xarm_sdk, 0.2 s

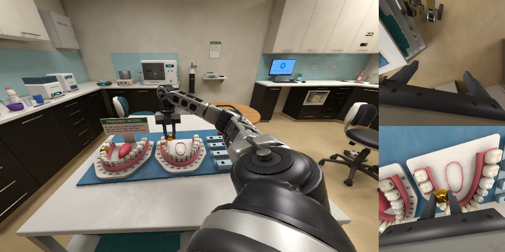R 439 -466 956, -8 8 -99, -80 -60 2, 28. L 377 298 1241, 0 0 -100, 0 100 0, 110. Base. Head -58 28. Camera 88 -77 1287, 47 -75 -47, -85 -53 0
right.set_servo_cartesian([439.4, -465.7, 955.7, 178.9, 6.4, -53.1])
right.set_gripper_position(214)
left.set_servo_cartesian([377.0, 298.2, 1240.5, 179.9, 0.0, -179.9])
left.set_gripper_position(850)
base.move(0.0, 0.0, 0.0)
head.move(-58.1, 28.0)

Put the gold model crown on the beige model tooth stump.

right.set_servo_cartesian([450.6, -438.2, 955.5, 179.7, 7.9, -40.1])
right.set_gripper_position(2)
left.set_servo_cartesian([376.9, 298.2, 1240.5, 180.0, 0.0, -179.9])
base.move(-0.2, 0.0, 0.0)
head.move(-58.0, 28.0)
